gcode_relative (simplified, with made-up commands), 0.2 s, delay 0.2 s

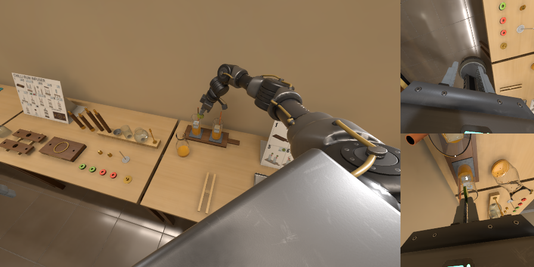R 678 -370 220, 29 30 -91, -71 70 0, 5. L 505 394 383, 0 0 -100, 26 -96 0, 42. Base. Head -30 51. Camera 116 -38 834, 54 -31 -78, -50 -87 0

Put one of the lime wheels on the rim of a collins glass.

T1 G91 G1 X-0.1 Y-0.2 Z-9.2 A0.0 B0.0 C0.0 S0.0
